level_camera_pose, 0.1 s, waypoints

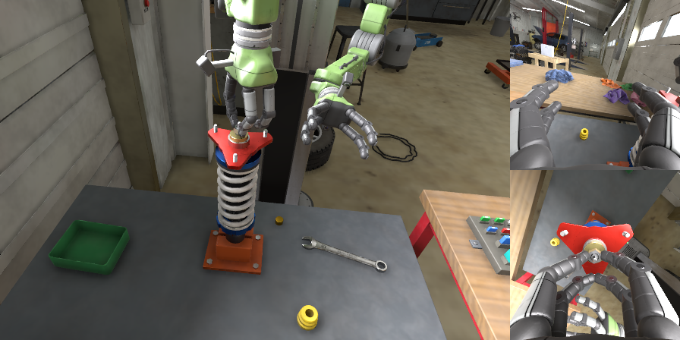R 7 318 501, 0 100 0, -47 0 88, 13, tips 19 -15 147, 18 15 147, -18 5 143, -18 -6 143. L 195 355 517, -8 1 -100, -98 -17 8, 109, tips 18 62 146, 18 -62 146, -18 -62 147, -18 62 147. Base. Camera 726, 4 65 76, 100 -6 0
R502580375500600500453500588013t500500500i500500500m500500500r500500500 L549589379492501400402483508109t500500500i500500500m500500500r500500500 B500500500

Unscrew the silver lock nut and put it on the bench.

R499579377500600500405500531000t500516493i501476488m500487493r500513494 L549589379492501400402483507109i500499500m500499500 B499500500
